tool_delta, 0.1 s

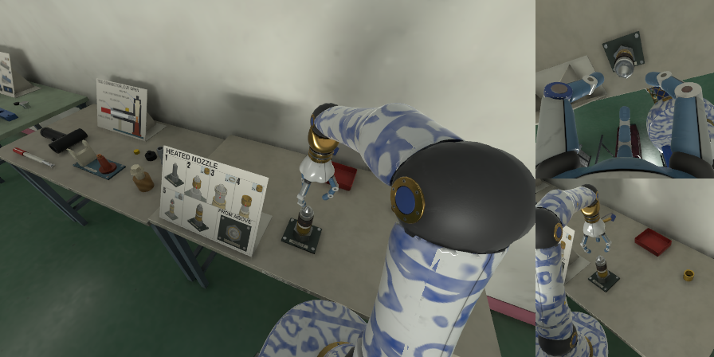R 132 506 432, 0 100 1, 33 1 -94, 67, tips 0 -41 147, 36 21 147, -36 21 147. Base. Camera 752, 0 71 70, 100 0 0

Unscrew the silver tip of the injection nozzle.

R499500536500500503501t500500500i500500500m500500500 B500500500
